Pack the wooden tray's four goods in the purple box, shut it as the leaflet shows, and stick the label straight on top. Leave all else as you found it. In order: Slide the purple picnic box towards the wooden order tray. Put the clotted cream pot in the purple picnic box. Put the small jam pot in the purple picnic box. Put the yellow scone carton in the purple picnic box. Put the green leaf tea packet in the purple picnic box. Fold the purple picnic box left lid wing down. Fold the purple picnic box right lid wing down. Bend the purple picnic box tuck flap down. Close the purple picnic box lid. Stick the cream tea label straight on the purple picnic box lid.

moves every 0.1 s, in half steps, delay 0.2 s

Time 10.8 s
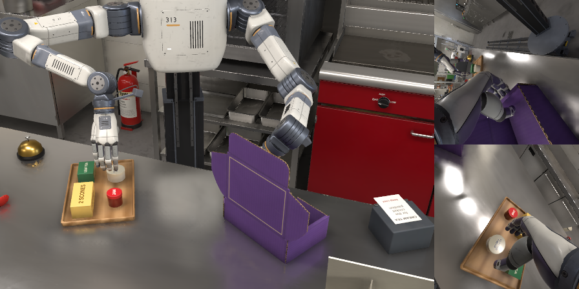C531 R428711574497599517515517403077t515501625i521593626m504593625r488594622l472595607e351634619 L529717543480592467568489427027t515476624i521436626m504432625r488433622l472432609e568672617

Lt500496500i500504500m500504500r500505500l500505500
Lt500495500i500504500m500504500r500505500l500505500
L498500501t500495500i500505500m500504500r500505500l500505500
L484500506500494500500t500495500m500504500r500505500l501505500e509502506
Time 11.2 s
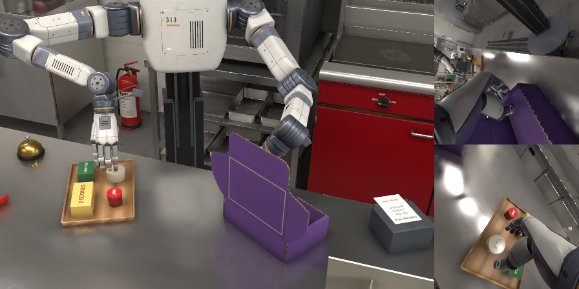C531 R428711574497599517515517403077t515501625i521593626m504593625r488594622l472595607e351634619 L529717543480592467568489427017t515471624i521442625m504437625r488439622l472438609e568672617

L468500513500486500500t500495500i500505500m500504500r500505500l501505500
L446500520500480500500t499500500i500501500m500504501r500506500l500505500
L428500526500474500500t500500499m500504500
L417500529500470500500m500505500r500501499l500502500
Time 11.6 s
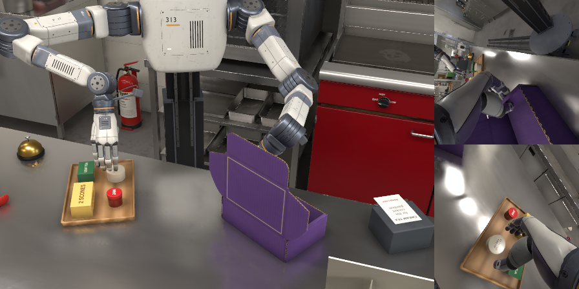C531 R428711574497599517515517403077t515501625i521593626m504593625r488594622l472595607e351634619 L525717545482592466572489432010t515468625i521446626m504442625r488446622l473444609e570674620

L415500529500468502500m500506500
L415500527500468502500t500497500i500502500m499500500r500501500l500502500
L413500527500468502500t501487497i500507498m500501499r500501500
L416500525500466500500t502476492i499512495m500503497r500502499
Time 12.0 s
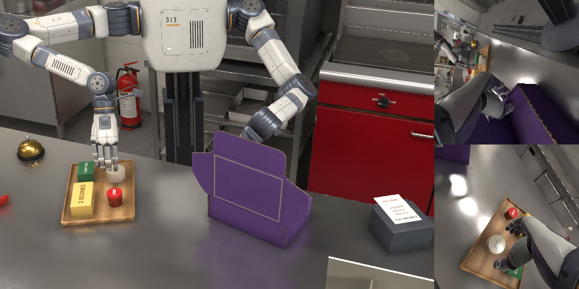C531 R427711574497598517515517403077t515501625i521593626m504593625r488594622l472595607e351634619 L508717551490592462585489449009t515469624i521445626m504447626r488447621l472447609e569682624

L416500523500466500500t503469487i498516492m501507496r501504498
L414500525500466500500t503471487i498516492
L416498523500466502500i500518492m501507497l500502500
L429498520500470502500t503472488i503519492
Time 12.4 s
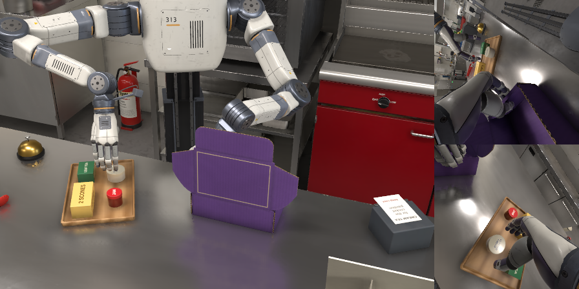C531 R428711574497599517515517403077t515501625i521593626m504593625r488594622l472595607e351634619 L491717555499592461595488470004t515465624i518446625m504447625r488449621l472449609e563687625

L447498514500476500500t502473489i503521492m500507497
L471500508500486500500i503522491m500508496
hold
hold
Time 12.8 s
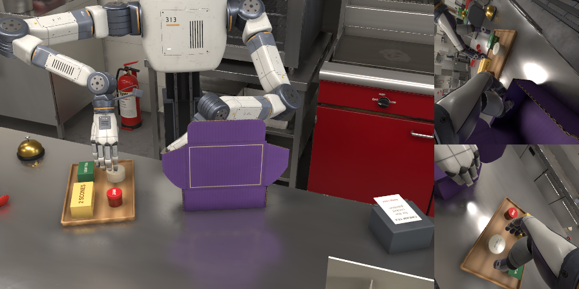C531 R427711574497599517515517403077t515501625i521593626m504593625r488594622l472595607e351634619 L478717559506592462599489490004t517465624i521445626m504448625r488450621l472451609e557689624

L502500500t500472488i499520491m500506497r500501500
hold
Lt499484494i500511495m500503498r500501500
Lt500499500i501501500m501500500r500500499
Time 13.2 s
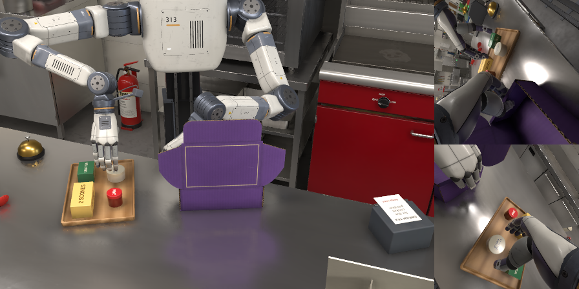C531 R428711574497599517515517403077t515501625i521593626m504593625r488594622l472595607e351634619 L478717559506592461599489490004t517465624i520445626m503448625r488450621l472451609e557690625

Lt500502500i501498500m500498500r500498500l500498500
Lt500504500i500496500m500496500r500496500l500496500
Lt500508500i500490500m500494499r500492500l500489500
Lt499518499i500480498m500480500r500481501l500478500
Lt499512500i500484499l500479500
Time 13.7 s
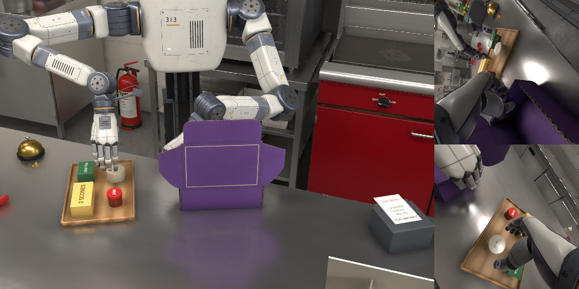C531 R428711574497599517515517403077t515501625i521593626m504593625r488594622l472595607e351634619 L478717559506592461599489490013t517470624i520440626m504443624r488446621l472446609e557690625

Lt498506500i500491499l500488500
Lr500492500l501493500
Li501501500
L500488500
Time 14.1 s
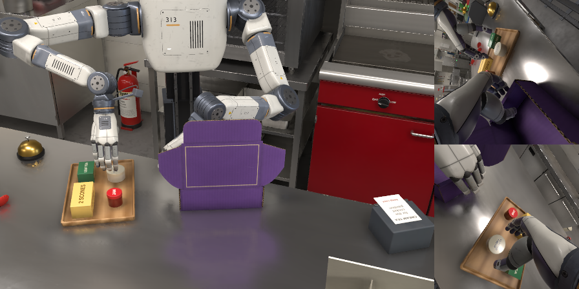C531 R428711574497599517515517403077t515501625i521593626m504593625r488594622l472595607e351634619 L478717559506592461599489490041t515481624i520425625m503426625r488429622l472426610e557690624

L500464500
L506438499502498500500
L523420499505492503500
L546424499511484507500
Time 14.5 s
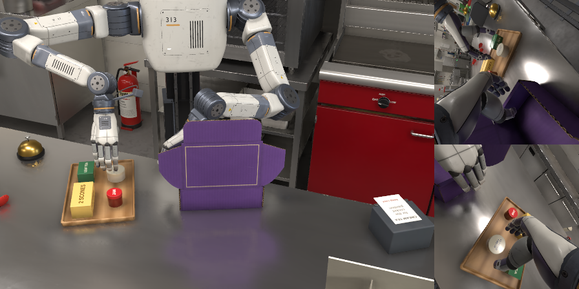C531 R427711574497599517515517403077t515501625i521593626m504593625r488594622l472595607e351634619 L479708559506592462599489491041t515481624i521426625m503426625r488425622l473423610e557687623

L569448496516478510500
L583470497521472513500
L589480497523470516500
L587480496521470515500
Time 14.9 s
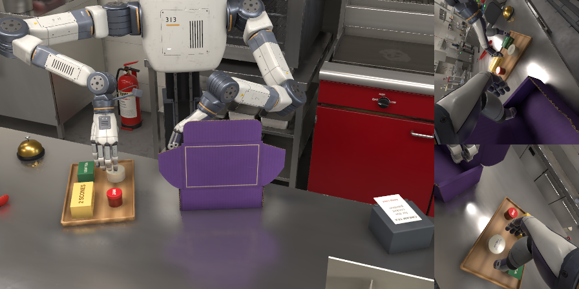C531 R427711574497599517515517403077t515501625i521593626m504593625r488594622l472595607e351634619 L491699559505596472600496504041t515481624i521426625m503426625r488425622l473423610e564684623

L588478494521470513500
L587480496521470513500
L587480496521470513500
L589480497521470513500
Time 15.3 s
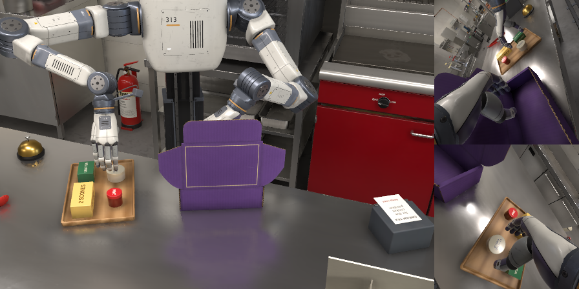C531 R428711574497599517515517403077t515501625i521593626m504593625r488594622l472595607e351634619 L509695559498599487597505526041t515481624i521426625m503426625r488425622l473423610e574683629

L590478495521470513500
L589480497521470513500
L587480496521472513500
L587480496521472513500
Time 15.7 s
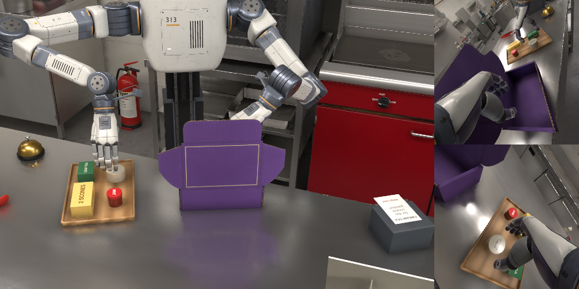C531 R428711574497599517515517403077t515501625i521593626m504593625r488594622l472595607e351634619 L529690559488599503587509549041t515481624i521426625m503426625r488425622l473423610e582681634

L589480497520470513500
L591480497520470513500
L591482499521470513500
L585482496521470513500
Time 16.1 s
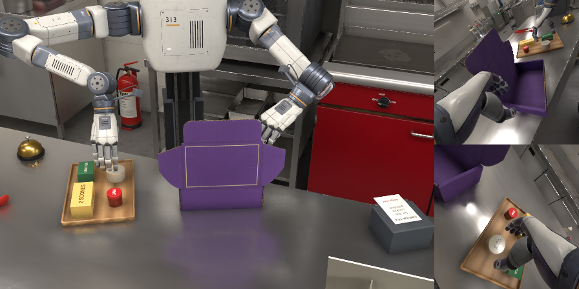C531 R428711574497599517515517403077t515501625i521593626m504593625r488594622l472595607e351634619 L545686559478597512575509565041t515481624i521426625m503426625r488425622l473423610e589678638

L579482488521470515500
L566484475519470517500
L547488460517470516500
L526492443514470518500
